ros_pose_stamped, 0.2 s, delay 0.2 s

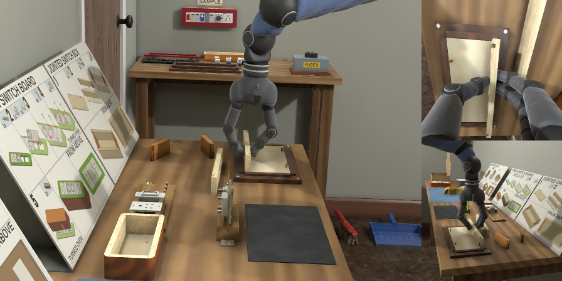R 568 -470 52, 5 1 -100, 99 13 5, 7, tips 0 -13 176, 15 16 177, -15 16 177. Base. Camera 429 1156 503, 14 -96 -26, -99 -15 3
pose: {position: {x: 0.5683, y: -0.4696, z: 0.0523}, orientation: {x: 0.660, y: 0.751, z: 0.019, w: 0.017}}
gripper: {position: 0.0068}
thumb: {thumb_x: 0.0000, thumb_y: -0.0135, thumb_z: 0.1759}
index: {index_x: 0.0152, index_y: 0.0160, index_z: 0.1767}
middle: {middle_x: -0.0152, middle_y: 0.0158, middle_z: 0.1768}
base: {forward: 0.0000, left: 0.0000, turn_left: 0.000}

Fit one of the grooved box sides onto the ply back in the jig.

pose: {position: {x: 0.5682, y: -0.4694, z: 0.0519}, orientation: {x: 0.660, y: 0.751, z: 0.018, w: 0.017}}
gripper: {position: 0.0260}
thumb: {thumb_x: 0.0000, thumb_y: -0.0275, thumb_z: 0.1761}
index: {index_x: 0.0152, index_y: 0.0273, index_z: 0.1774}
middle: {middle_x: -0.0152, middle_y: 0.0272, middle_z: 0.1775}
